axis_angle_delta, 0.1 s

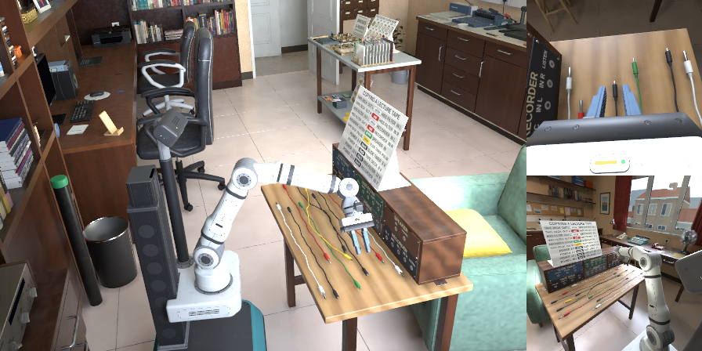R 627 -250 837, 12 -63 -76, -98 -17 -1, 26. Camera 257 -1567 1862, 3 88 -47, 100 -7 -7

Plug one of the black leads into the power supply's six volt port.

position: 0.0 0.0 -1.1
